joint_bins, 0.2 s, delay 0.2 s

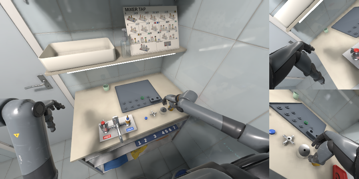R joints -6 67 -19 110 46 -41 24, 517 -389 72, 1 2 -100, 99 15 1, 35, tips 17 21 123, 26 72 125, 6 72 124, -13 40 67. L joints 11 8 2 138 7 -112 7, 468 266 272, 0 0 -100, -100 0 0, 96, tips 17 13 122, 29 -106 123, 6 -107 125, -18 -107 121. Torso joints 761. Base. Camera 130 -22 681, 71 -19 -68, -26 -96 0

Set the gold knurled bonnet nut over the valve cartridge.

131 129 126 117 139 134 116 92 128 128 128 128 128 128 128 128 128 128 128 128 128 128 128 128 128 128 128 255 128 128 128 128 128 128 128 128 128 128 128 128 128 128 128 128
